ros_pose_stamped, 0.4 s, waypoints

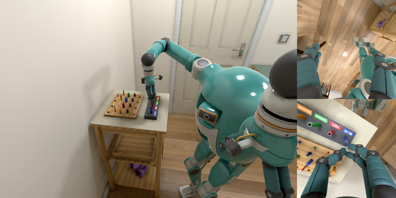R 350 -277 1006, -3 5 -100, -10 99 5, 0, tips 0 -8 145, 12 11 147, -12 6 146. L 317 371 1203, 0 0 -100, 0 -100 0, 126, tips 0 75 145, 12 -74 147, -12 -74 147. Base. Camera 562 499 1525, -21 -81 -55, -97 26 -1
right_pose: {position: {x: 0.3503, y: -0.2767, z: 1.0056}, orientation: {x: 0.051, y: -0.998, z: -0.027, w: 0.015}}
right_gripper: {position: 0.0000}
right_thumb: {thumb_x: 0.0000, thumb_y: -0.0080, thumb_z: 0.1455}
right_index: {index_x: 0.0115, index_y: 0.0114, index_z: 0.1467}
right_middle: {middle_x: -0.0115, middle_y: 0.0058, middle_z: 0.1462}
left_pose: {position: {x: 0.3174, y: 0.3708, z: 1.2029}, orientation: {x: 1.000, y: 0.000, z: 0.000, w: 0.001}}
left_gripper: {position: 0.1261}
left_thumb: {thumb_x: 0.0000, thumb_y: 0.0751, thumb_z: 0.1454}
left_index: {index_x: 0.0115, index_y: -0.0740, index_z: 0.1466}
left_middle: {middle_x: -0.0115, middle_y: -0.0740, middle_z: 0.1466}
base: {forward: 0.0000, left: 0.0000, turn_left: 0.000}

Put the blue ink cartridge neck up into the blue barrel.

right_pose: {position: {x: 0.3509, y: -0.2759, z: 0.9613}, orientation: {x: 0.051, y: -0.998, z: -0.027, w: 0.015}}
right_thumb: {thumb_x: 0.0000, thumb_y: -0.0067, thumb_z: 0.1450}
right_index: {index_x: 0.0115, index_y: 0.0088, index_z: 0.1458}
right_middle: {middle_x: -0.0115, middle_y: 0.0061, middle_z: 0.1459}
left_pose: {position: {x: 0.3175, y: 0.3707, z: 1.2028}, orientation: {x: 1.000, y: 0.000, z: 0.000, w: 0.001}}
base: {forward: -0.0001, left: -0.0001, turn_left: 0.000}
